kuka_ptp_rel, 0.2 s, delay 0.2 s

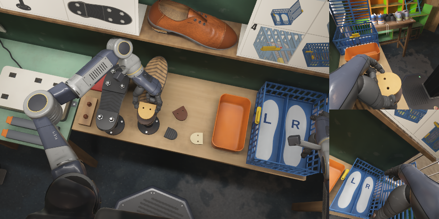R joints 63 84 -50 99 70 -98 25, 497 -322 410, 0 0 -100, 100 0 0, 96, tips 15 -12 123, 21 106 124, 4 106 125, -13 107 122, -28 104 102. L joints 45 79 -88 65 127 -93 -49, 444 178 230, -55 -9 -83, -16 99 0, 37, tips 16 -11 124, 15 -82 125, 6 -43 69, -10 -41 61, -21 -41 55. Torso joints 647. Base. Camera 140 -8 1407, 26 10 -96, 38 -93 0

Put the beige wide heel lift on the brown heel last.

L: PTP_REL {A1 0.14, A2 -0.12, A3 -0.05, A4 0.11, A5 -0.10, A6 0.04, A7 -0.07}
L: GRIP(22.2)
